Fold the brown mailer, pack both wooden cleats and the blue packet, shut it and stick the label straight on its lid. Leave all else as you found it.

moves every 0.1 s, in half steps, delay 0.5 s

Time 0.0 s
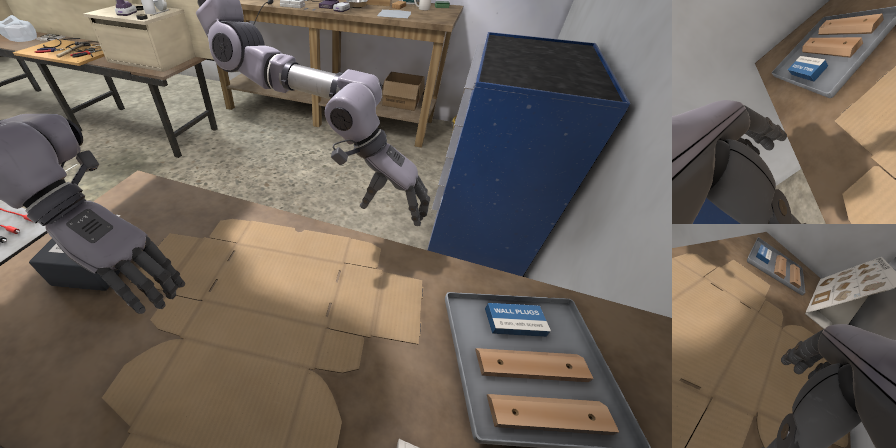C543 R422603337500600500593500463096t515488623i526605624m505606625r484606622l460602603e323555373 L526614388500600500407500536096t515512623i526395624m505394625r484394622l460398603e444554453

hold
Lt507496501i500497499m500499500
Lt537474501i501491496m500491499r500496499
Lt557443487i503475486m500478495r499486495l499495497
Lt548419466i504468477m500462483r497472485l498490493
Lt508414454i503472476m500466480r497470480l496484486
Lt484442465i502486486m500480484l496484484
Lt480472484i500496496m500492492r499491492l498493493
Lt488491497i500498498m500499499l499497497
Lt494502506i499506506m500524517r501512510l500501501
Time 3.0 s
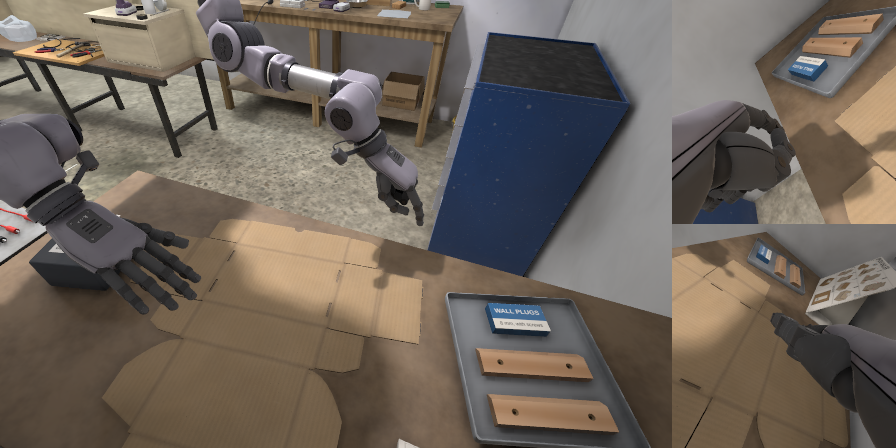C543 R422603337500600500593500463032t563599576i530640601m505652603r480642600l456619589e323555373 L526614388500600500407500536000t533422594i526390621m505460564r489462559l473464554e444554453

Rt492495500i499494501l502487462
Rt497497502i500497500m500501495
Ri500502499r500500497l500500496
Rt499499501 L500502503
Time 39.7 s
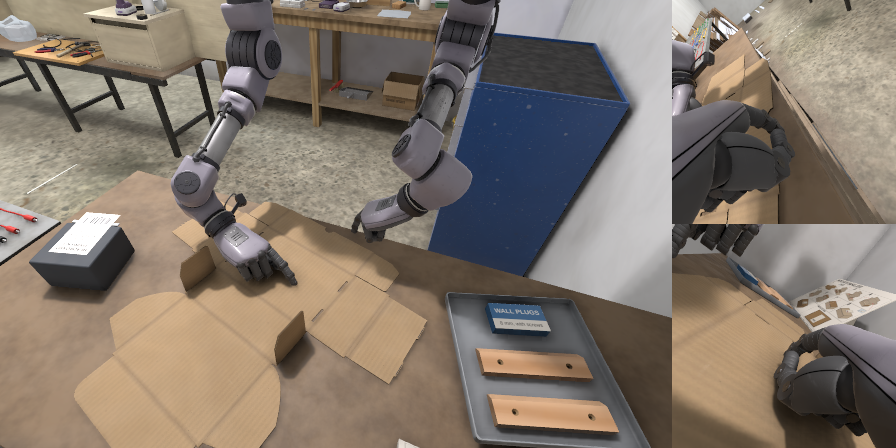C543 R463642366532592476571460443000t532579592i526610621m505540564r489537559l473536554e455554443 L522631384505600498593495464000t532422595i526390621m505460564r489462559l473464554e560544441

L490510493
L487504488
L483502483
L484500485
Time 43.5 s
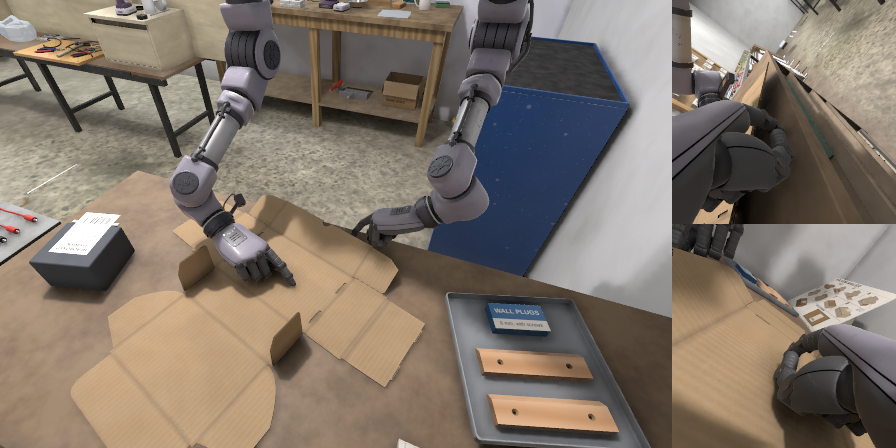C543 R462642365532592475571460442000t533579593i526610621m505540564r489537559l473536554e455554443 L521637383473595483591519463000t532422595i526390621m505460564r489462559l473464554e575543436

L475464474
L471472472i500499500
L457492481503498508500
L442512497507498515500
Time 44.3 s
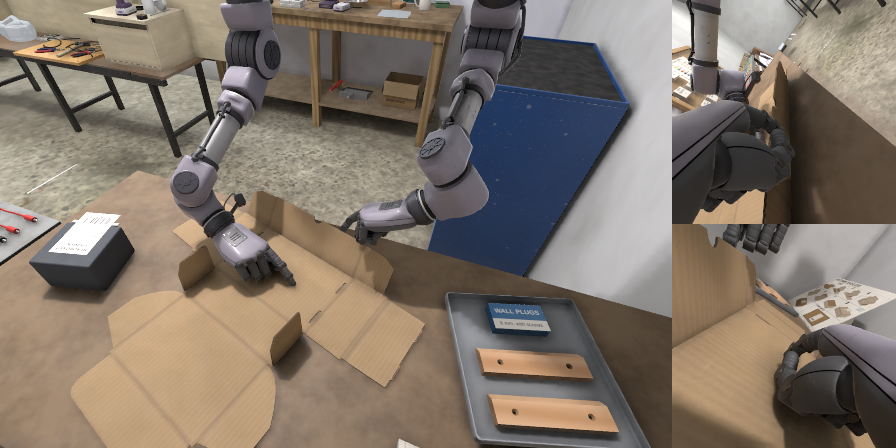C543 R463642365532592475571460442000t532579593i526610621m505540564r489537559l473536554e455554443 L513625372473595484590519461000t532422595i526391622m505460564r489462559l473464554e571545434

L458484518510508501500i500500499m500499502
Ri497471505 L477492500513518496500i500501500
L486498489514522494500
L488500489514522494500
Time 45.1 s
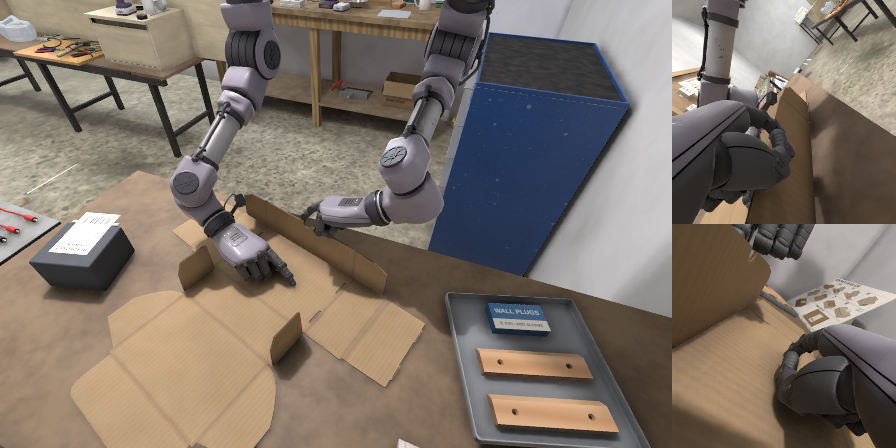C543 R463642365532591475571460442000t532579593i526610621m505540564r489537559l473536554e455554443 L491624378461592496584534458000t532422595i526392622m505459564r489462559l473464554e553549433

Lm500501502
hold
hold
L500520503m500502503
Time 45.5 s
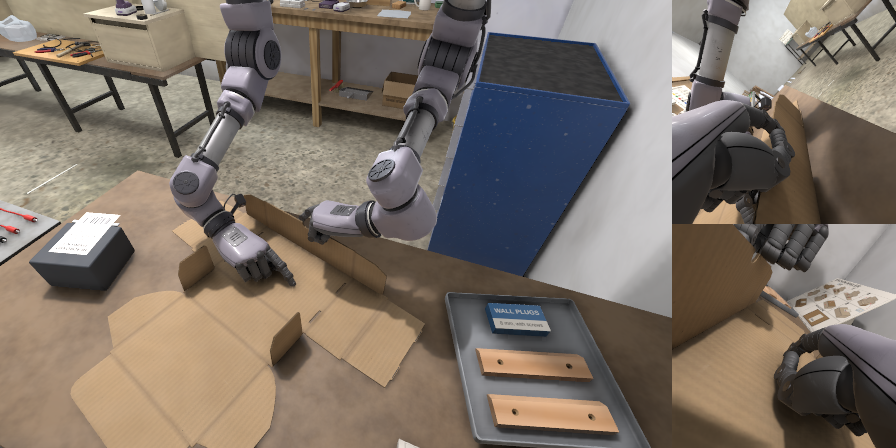C543 R463642365532591475571460442000t532579593i526610621m505540564r489537559l473536554e455554443 L490624376464593506580534451000t532422595i526391621m505459563r489462559l473464554e550551425

L499520501m500503504
Li500499500
Rt500493507 L500520506m500502503
Lm500503504
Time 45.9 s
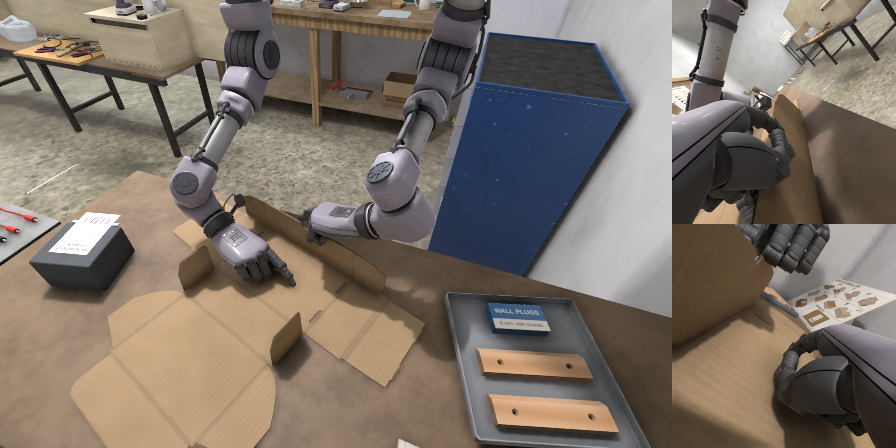C543 R463642365532591475571460442000t533579593i526610621m505540564r489537559l473536554e454554443 L489625376464593506580534450000t532422595i526390621m505458562r489462559l473464554e549551425

Ri497473505
R496526518
R496514518
R496498518 Lm500503504
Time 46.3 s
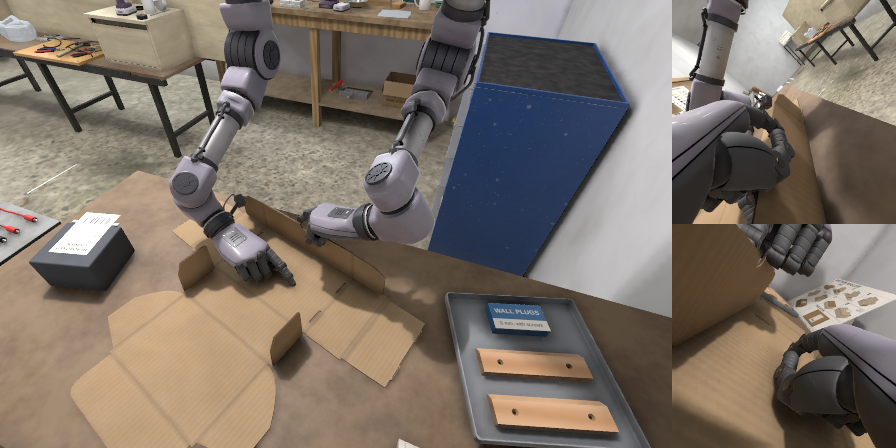C543 R463642365532591475571460442000t533579593i526610621m505540564r489537559l473536554e454554443 L489625375464593506579534450000t532422595i527389621m505459562r489462559l473464554e549552424

R496486516 Lm500503505
R495476517t500499501 Lm500504505
R484456531503502503500t500504497
R473438551503506500500t500505496i500496501 Li500500499
R472428564i502518498
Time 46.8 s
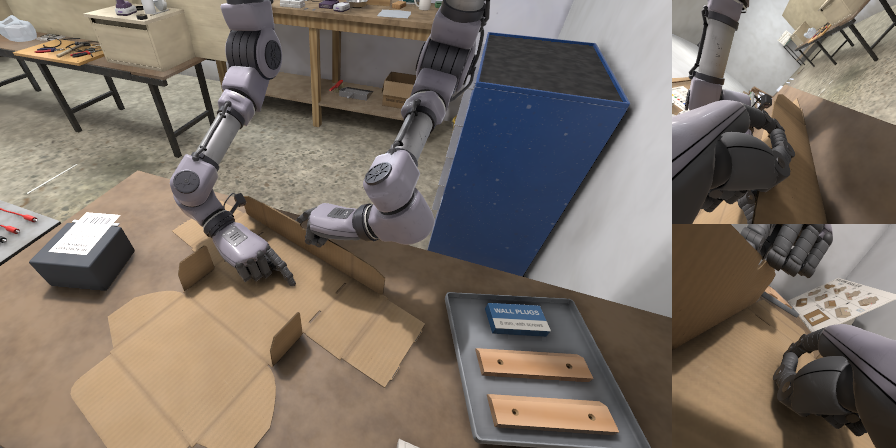C543 R463641365531592476571461442000t533577595i526608622m505540564r489537559l473536554e455554443 L489625375464593506579534450000t532422595i527389621m505459562r489462559l473464554e549552424

R476428568501504499500t500502498i502521496 Lm500502506
R482434574503502500500i502519495 Li500501500
R487444582503500503500 Li500499500
R492458589503498503500i501505498
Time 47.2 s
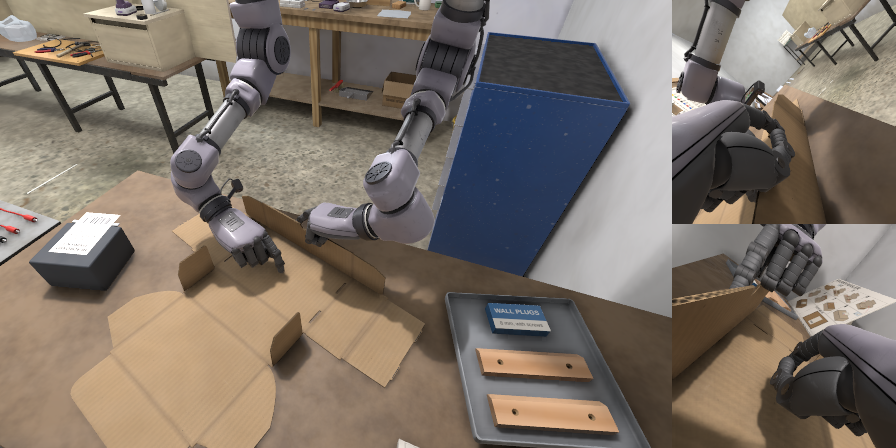C543 R460633370529593477572463441000t533575597i524584626m505540564r489537559l473536554e459554450 L489625375464593506579534450000t532422595i526390621m505460562r489462559l473464554e549552424

R491470596503498503500
R486486601504502501500 Li500501501m500501507
R482504599506508503500
R469524587507512507500 Li500500501
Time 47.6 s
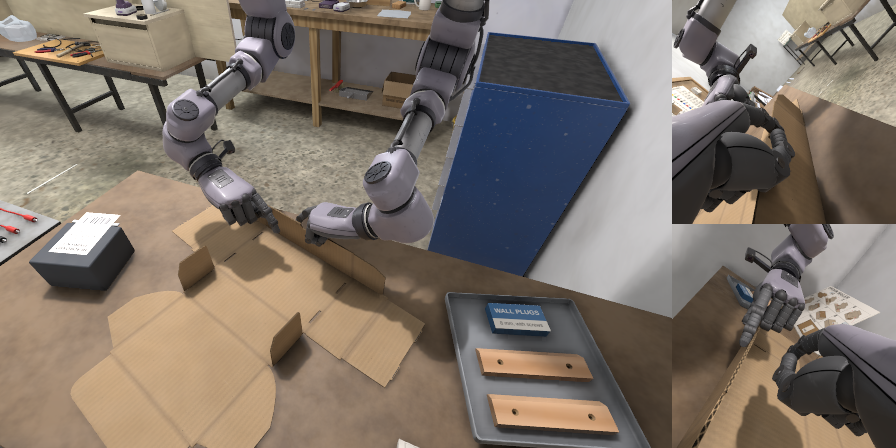C543 R455619385528593478571465439000t533578595i526607622m505540564r489537559l473536554e460552470 L489625375464593506579534450000t532422595i526390621m505461562r489462559l473464554e549552424

R458542573509514511500
R447558555512512514500 Lm500501507
R443562536513510515500 Li500499499
R445540502509506511500
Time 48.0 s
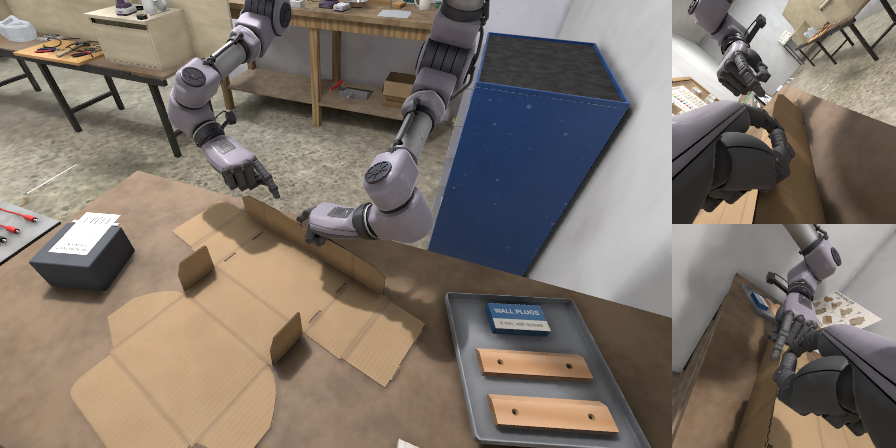C543 R453614405525595480571468437000t533578595i526610621m505540564r489537559l473536554e457544490 L489625375464593506579534450000t532422595i526390621m505461562r489462559l473464554e549552424

R450518477 Li500499499
R461506457 Li500501500
R472504448
R486504442 Lm500501508
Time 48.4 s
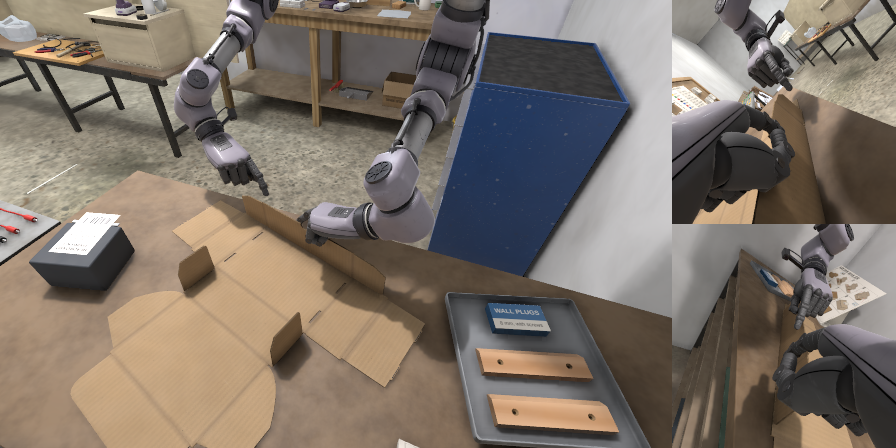C543 R443624419516598485567478429000t533578595i526610621m505540564r489537559l473536554e449538501 L489625375464593506579534450000t532422595i526390622m505460562r489462559l473464554e549552424

R500502442i500499501
R517502444
R530502448i500501500
R543500455503498500500i500503499
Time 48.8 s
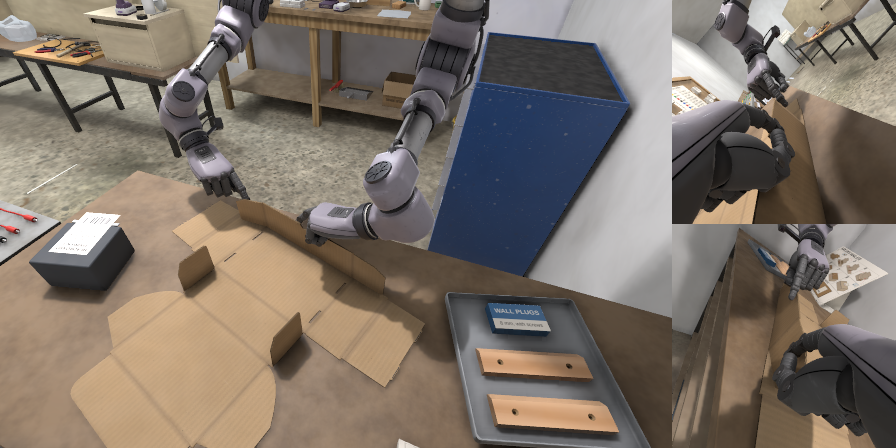C543 R433628414512598487566482427000t533578595i526610621m505540564r489537559l473536554e443541496 L489625375464593505580534450000t532422595i527389621m505460562r489462559l473464554e549552424

R550498465508494500500
R552496478517488497500i500504498 Li500501501
R551494488523484494500i500504498
R547492500528482494500
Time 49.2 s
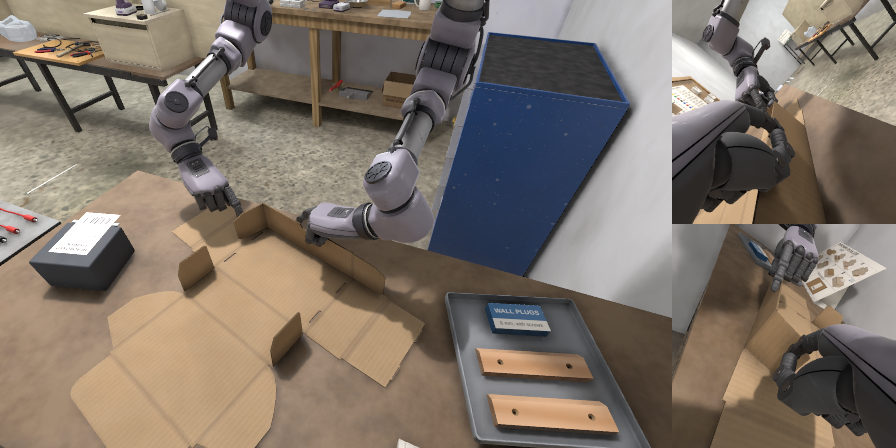C543 R434628402512598487567482428000t533578595i526607622m505540564r489537559l473536554e446547485 L489625375464593506580534450000t532422595i527389621m505460562r489462559l473464554e549552424

R541492506528482494500i500503499
R524494507518488495500 Lm500500508
R509494505506496500500
R506474506490500504500i500501500
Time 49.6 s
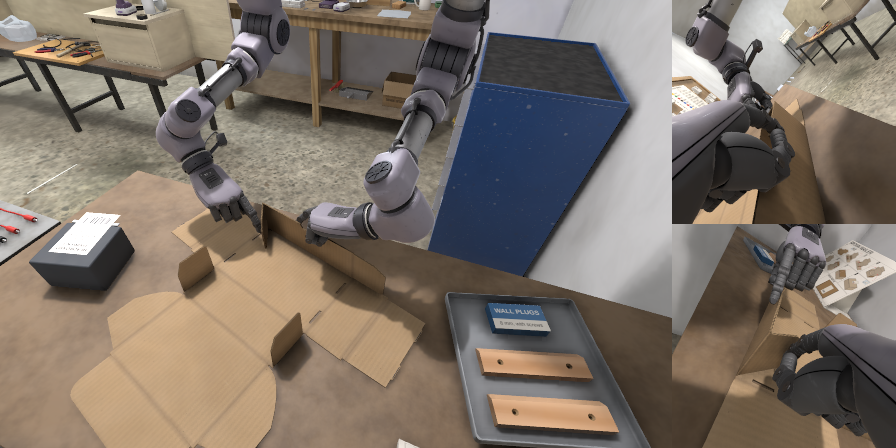C543 R445628395514599496571487430000t533578595i526609622m505540564r489537559l473536554e457551475 L489625375464593505580534450000t532422595i526390621m505460562r489462559l473464554e549552424

R509450505477502506500
R511438508470502508500 Li500501500m500501509
R506440503472500506500i500501500 Li500500499
R477456475480500503500i500499500 Li500501500
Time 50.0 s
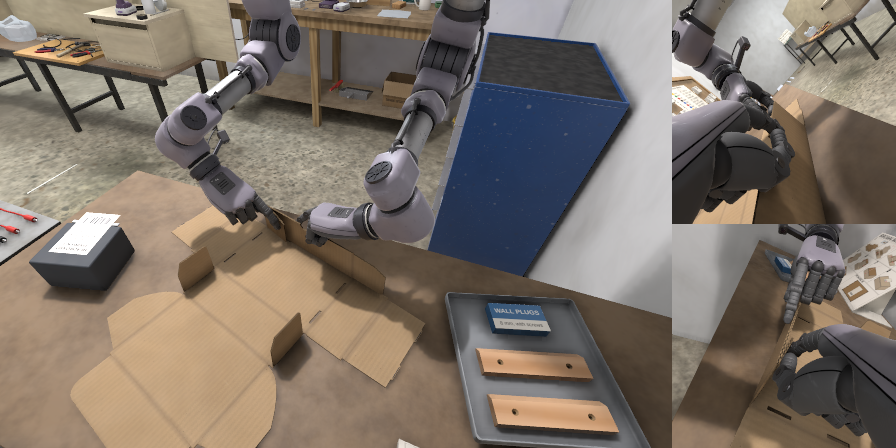C543 R451626396517598512577495436000t533578595i527611621m505540564r489537559l473536554e463552465 L489625375464593505580534450000t532422595i526390622m505460562r489462559l473464554e549552424

R445472447490500499500
R431480433496500496500i500499500
R429482435496500496500
R429482435496500496500 L500522506
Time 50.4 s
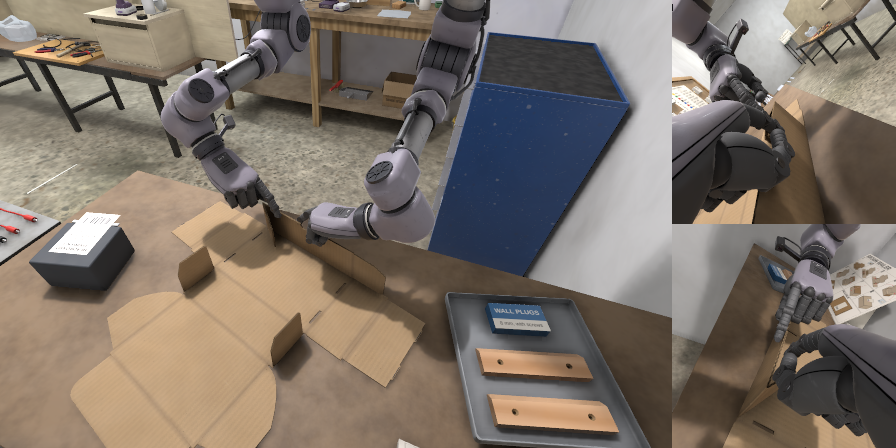C543 R453618396513599499576490436000t533578595i527612621m505540564r489537559l473536554e469549473 L489625375464593505580534450000t532422595i526390621m505460562r489462559l473464554e549552424

R432484435
R431482433497500497500
R435484438497500497500
R455488460497500497500 Li500502501
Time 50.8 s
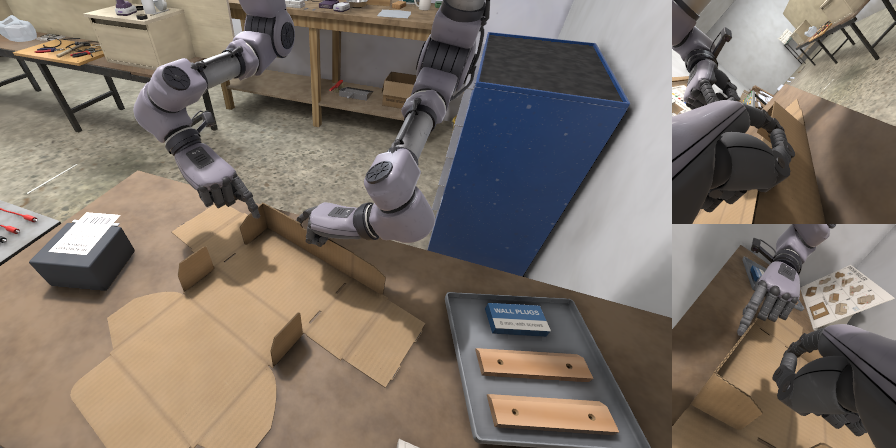C543 R442610385513599490576484437000t533578595i527611621m505540564r489537559l473536554e460551471 L489625375464593505580534450000t532422595i527389621m505460563r489462559l473464554e549552424

Lm500502509
R500502503
hold
hold
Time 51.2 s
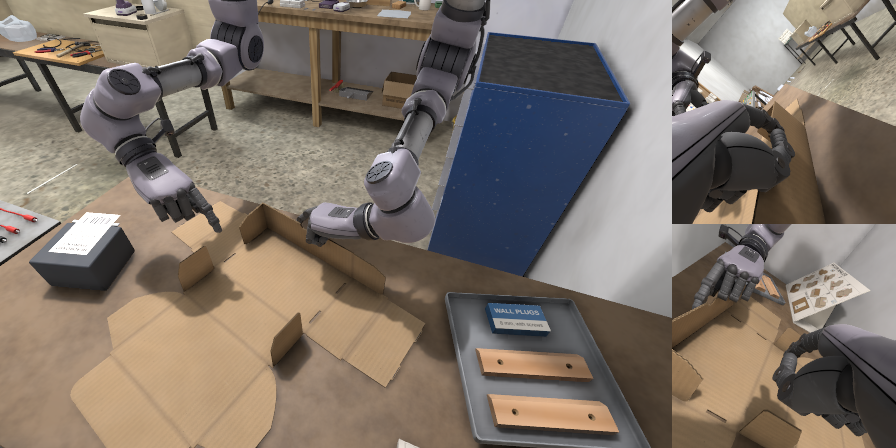C543 R428607371515598488576480438000t533578595i526610621m505540564r489537559l473536554e443554459 L489625375464593505580534450000t532422595i527389621m505460562r489462559l473464554e549552424

Rt500494508i500499501m500499505
Rt497473523i500498502m500500522r500501501l500500501
Rt490439531i500496503m500527552r500501504l500501502
Rt486425520m500559553r500501505l500501503
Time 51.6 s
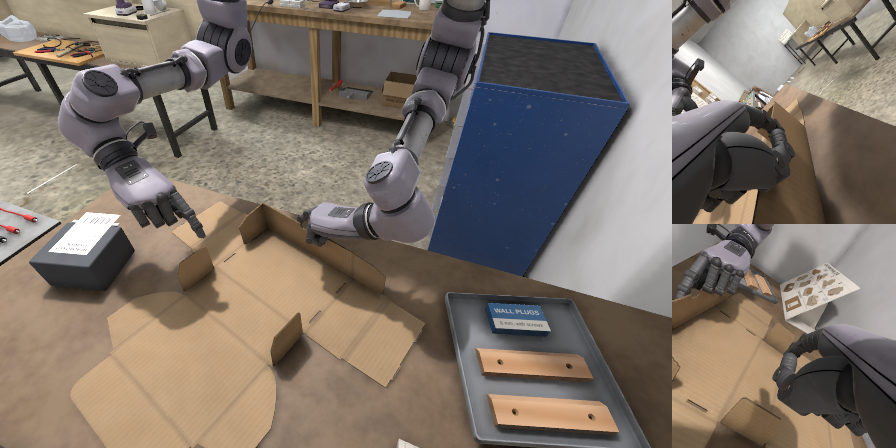C543 R425606367516598487576479438000t533578595i526610621m505540564r489537559l473536554e437554454 L489625375464593505580534450000t532422595i526390621m505460563r489462559l473464554e549552424

Rt486440504i500497501m500557533r500501505l500501504
Rt491466496i500498501m500540508r500502504
Rm500517499l500501502
Rm500508499
Li500502500
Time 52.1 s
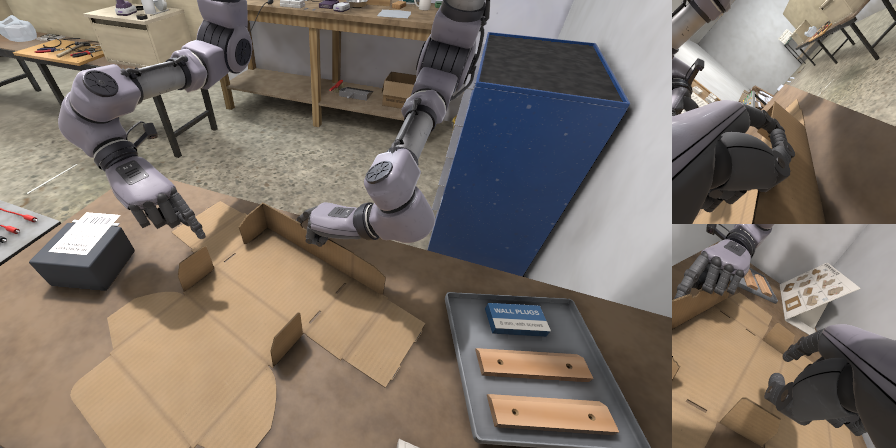C543 R425606367516598487576479438011t530550619i526609623m505542593r489538560l473536555e437554454 L489625375464593505580534450000t532422595i526390621m505460563r489462559l473464554e549552424

hold
hold
Li500503501
Li500504501m500501510
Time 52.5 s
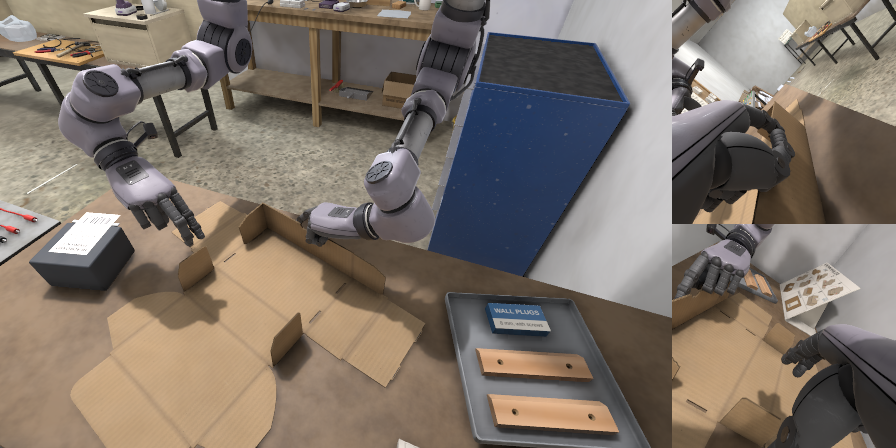C543 R425606367516598487576479438096t516491624i526606624m505601626r489540566l473537559e437554454 L489625375464593505580534450000t532422595i526390621m505460563r489462559l473464554e549552424

Li500504502
Li500503502
hold
hold
hold
hold
hold
Li500502500
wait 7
Li500503501
hold
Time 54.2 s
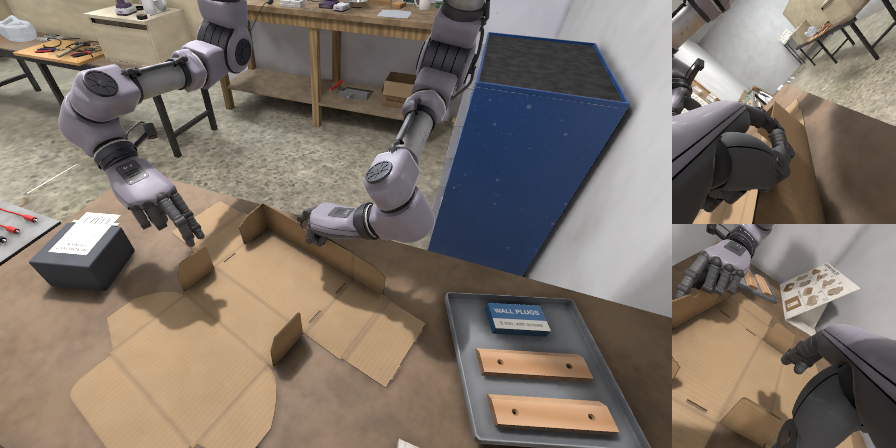C543 R425606367516598487576479438096t515488623i526605624m505606625r489540566l473538559e437554454 L489625375464593505580534450000t532422595i526390622m505460563r489462559l473464554e549552424

hold
hold
Li500503502
hold
Li500502501
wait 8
Li500501500
hold
hold
hold
hold
hold
hold
Lm500500509
hold
hold
hold
Li500501501
hold
hold
R500502500t500503501i500497501m500497500 Lm500501509
R503504497t500505502i500496501m500498500 Li500501500
R504504499i500495500m500495500 Li501500500
R504504499t500508502i500499501m500498501
R504506499t500502500i500499500m500499500 Li500501500
R503506497t500503500i500496500m500497500
R503504497t500502499i500495500m500496500
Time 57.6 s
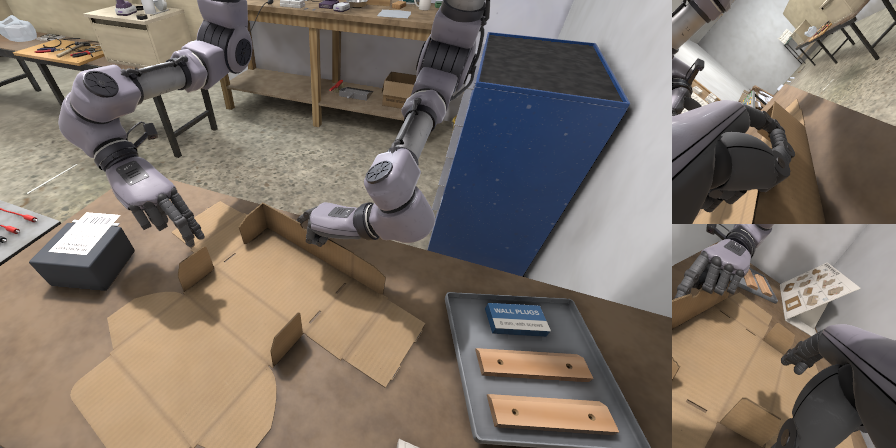C543 R425606367516598487576479438096t515489623i526604625m505605625r489540566l473538559e437554454 L489625375464593505580534450000t532422595i526390622m505460563r489462559l473464554e549552424

R503504497t500504500i500496500m500494500
R504504499t499504500i500495500m500495500
R504506499t499504500i500495500m500495500
R504504499t500504500i500495500m500495500
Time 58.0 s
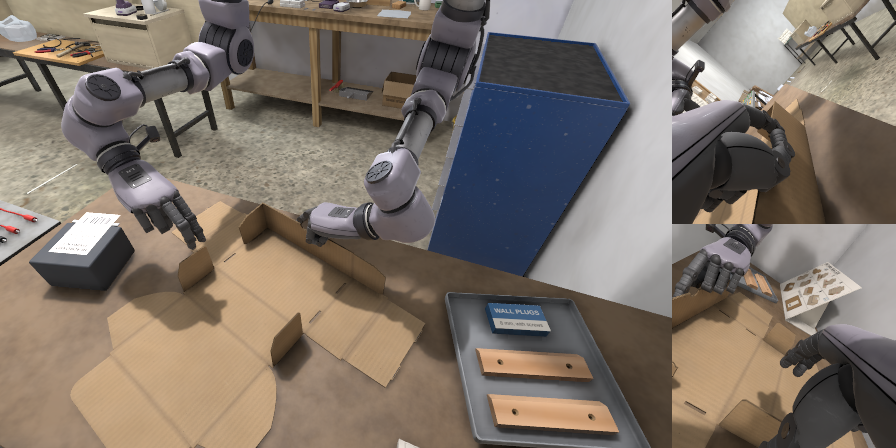C543 R426607366516598487576479438091t515496625i525600626m505602625r489540566l473538559e439554453 L489625375464593505580534450000t532422595i526390621m505460563r489462559l473464554e549552424

R503504497t500504500i500495500m500495500
R504504499t500504500i500495500m500495500
R504506499t500504500i500495500m500495500
R504506499t500504500i500495500m500495500
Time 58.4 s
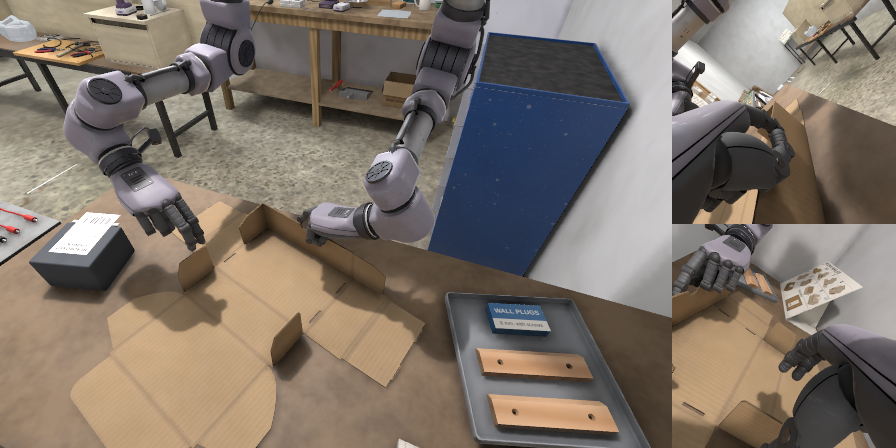C543 R427608365516598487576479438079t515500625i525593625m505595625r489540566l473538559e440554452 L489625375464593505580534450000t532422595i526390621m505460563r489462559l473464554e549552424

R503506497t500505500i500495500m500495500
R503504497i500495500m500495500
R504504499t500505500i500495500m500495500
R504504499i500495500m500495500
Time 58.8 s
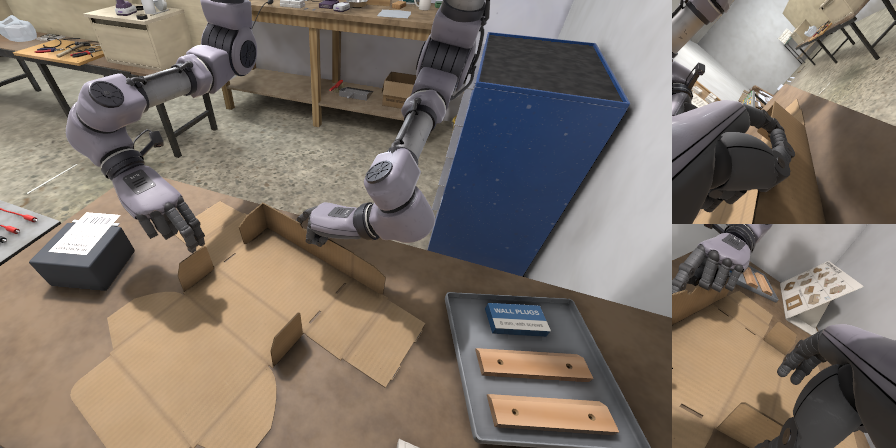C543 R428609365516598487576479438068t515505625i524587625m505589625r489540566l473538559e441554451 L489625375464593505580534450000t532422595i526390621m505460563r489462559l473464554e549552424

R504506499t500505500i500495500m500495500
R503504497i500495500m500495500
R503504497t500505500i500495500m500495500
R503504497t500504500i500495500m500495500 Lm500502509
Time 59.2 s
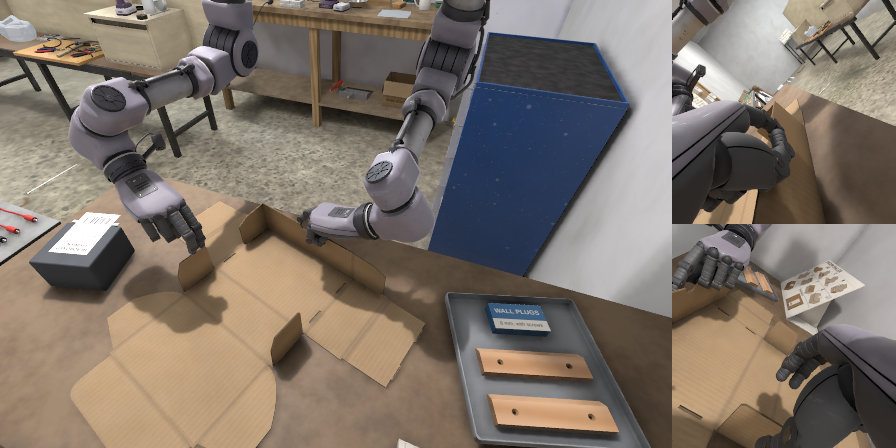C543 R428610364516598487576479438056t515510625i524580625m505582625r489540566l473538559e441554450 L489625375464593505580534450000t532422595i526390621m505460563r489462559l473464554e549552424

R504508499t500505500i500495500m500495500 Li500502501
R501522499t500505500m500495500
R499536501t500505500i500496500m500495500
R497544503t500505500i500497500m500495500
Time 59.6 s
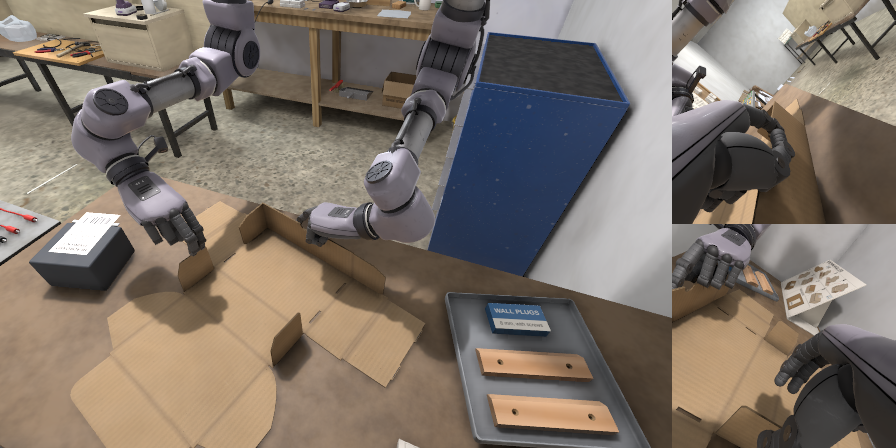C543 R429611363516598487576479438045t515515625i523574625m505576625r489540566l473538559e442554449 L489625375464593505580534450000t532422595i526390621m505460563r489462559l473464554e549552424

R499542504t500505500i500496500m500495500 Lm500501509
R500530503t500506500i500496500m500496500
R500516500t500506500i500495500m500496500
R500508500t500506500i500496500m500496500
